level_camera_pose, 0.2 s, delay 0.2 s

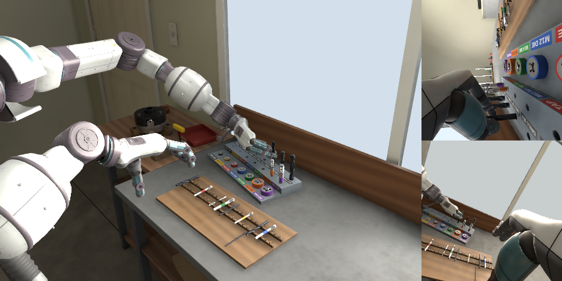R -145 508 857, 27 92 29, 83 -37 42, 119, tips 21 -14 152, 30 130 154, 6 130 154. L 193 698 1302, 86 49 -12, 5 16 99, 0, tips 21 -45 153, 24 -71 154, 9 -56 78. Base. Camera 790, -2 44 90, 100 5 0
R464627464527592529583463542119t500500500i500500500m500500500 L548675575586549488505516599000t500500500i500500500m500500500 B500500500

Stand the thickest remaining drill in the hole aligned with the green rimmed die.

L548677575586549488505516599000t501488496i502512496
